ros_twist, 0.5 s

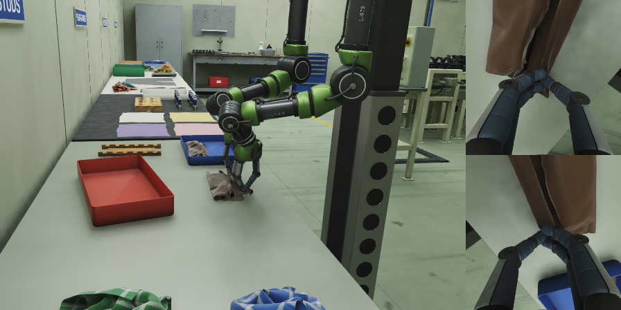R 320 -87 858, 5 2 -100, 96 -26 4, 0, tips 0 -4 146, 12 5 147, -12 2 146. L 324 89 857, 5 -2 -100, -97 -25 -4, 0, tips 0 7 147, 12 -4 147, -12 -5 147. Base. Camera 637 1257 1316, -22 -93 -29, -98 21 4

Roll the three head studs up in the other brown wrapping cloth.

right_twist: {linear: {x: -0.031, y: 0.005, z: 0.036}, angular: {x: -0.04, y: -0.14, z: 0.00}}
right_gripper: {position: 0.000}
right_thumb: {thumb_x: 0.000, thumb_y: 0.000, thumb_z: 0.000}
right_index: {index_x: 0.000, index_y: 0.000, index_z: 0.000}
right_middle: {middle_x: 0.000, middle_y: 0.000, middle_z: 0.000}
left_twist: {linear: {x: -0.008, y: 0.000, z: 0.022}, angular: {x: 0.02, y: -0.07, z: 0.00}}
left_gripper: {position: 0.000}
left_thumb: {thumb_x: 0.000, thumb_y: 0.000, thumb_z: 0.000}
left_index: {index_x: 0.000, index_y: 0.000, index_z: 0.000}
left_middle: {middle_x: 0.000, middle_y: 0.000, middle_z: 0.000}
cmd_vel: {linear: {x: 0.000, y: 0.000}, angular: {z: 0.000}}
